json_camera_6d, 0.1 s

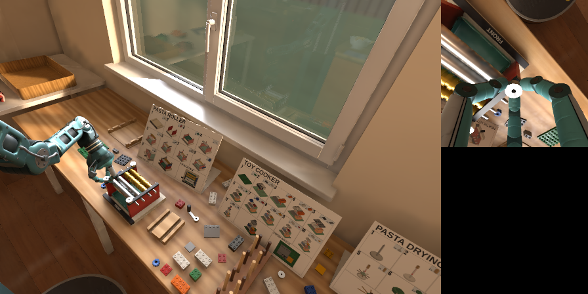R -476 129 999, -10 76 65, -90 -35 26, 20, tips 0 -20 152, 16 9 152, -14 8 152. Base. Camera 918, 10 -76 -64
{"arm": {"position": [-0.476, 0.129, 0.999], "rotation": [-0.422, 0.555, -0.717, -0.901, -0.346, 0.263], "gripper": 0.020, "thumb": [0.000, -0.020, 0.152], "index": [0.016, 0.009, 0.152], "middle": [-0.014, 0.008, 0.152]}, "base": [0.000, 0.000, 0.000]}

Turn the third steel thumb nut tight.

{"arm": {"position": [-0.476, 0.129, 0.997], "rotation": [-0.795, 0.325, -0.512, -0.598, -0.561, 0.573], "gripper": 0.005, "thumb": [0.000, -0.006, 0.146], "index": [0.001, 0.000, 0.144], "middle": [0.000, -0.002, 0.143]}, "base": [0.000, 0.000, 0.000]}
